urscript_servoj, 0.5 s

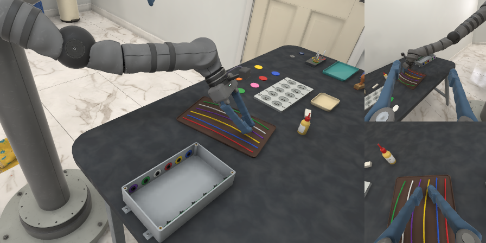R joints 54 -10 -31 34 145 70 38, 807 -94 799, 63 -25 -73, -37 -93 0, 14. L joints 21 59 -14 95 -65 85 -120, 505 268 1058, 16 -98 -14, -94 -10 -34, 124. Camera 652 -747 1308, -5 78 -62, 99 11 6
servoj([0.9486, -0.1685, -0.5469, 0.5998, 2.5364, 1.2278, 0.6649]) # right
rq_move(226) # right
servoj([0.3676, 1.0303, -0.2499, 1.6567, -1.1411, 1.4792, -2.0908]) # left
rq_move(0) # left

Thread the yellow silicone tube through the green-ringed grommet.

servoj([0.9417, -0.1635, -0.5416, 0.6051, 2.5425, 1.2117, 0.6594]) # right
